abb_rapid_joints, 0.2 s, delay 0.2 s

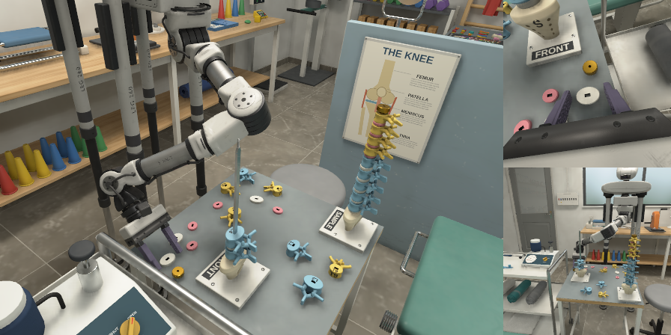R joints 19 81 120 110 140 98 -140, 505 -393 736, 69 -1 -72, -2 -100 0, 60. Torso joints 651. Base. Camera 977 -780 1407, -44 70 -56, 83 56 5
MoveAbsJ [19.4,81.2,120.4,110.4,139.6,98.5,-139.9], vmax, fine, tool0;
g_MoveTo 59.8;
Set_torso [651.4];
Set_base [0.0,0.0,0.0];

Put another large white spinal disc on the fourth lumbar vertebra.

g_MoveTo 38.8;
